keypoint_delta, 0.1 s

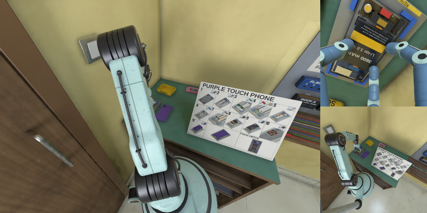R -100 564 624, -1 100 0, -90 -1 43, 51, tips 0 -42 147, 25 15 147, -26 15 148. Base. Head -97 43. Camera 599, 0 68 73, 100 0 0

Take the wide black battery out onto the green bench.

R500500500484501507516501492t500513498i495496499m507496499 B500500500
